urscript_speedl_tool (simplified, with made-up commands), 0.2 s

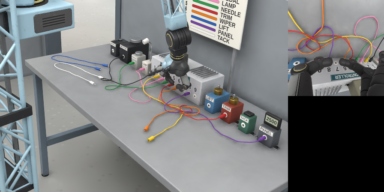R 175 769 1638, 5 93 36, -70 -22 68, 17, tips 0 -21 158, 30 125 157, 0 19 160, -30 125 157. Camera 866, 2 45 89, 100 -4 0

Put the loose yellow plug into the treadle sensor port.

speedl(in_tool([0.048, 0.096, -0.008, -0.23, 0.29, -1.33]), a=5)
rq_move(227)
set_thumb([0.000, 0.000, 0.000])
set_index([0.000, 0.000, 0.000])
set_middle([0.000, 0.000, 0.000])
set_ring([0.000, 0.000, 0.000])
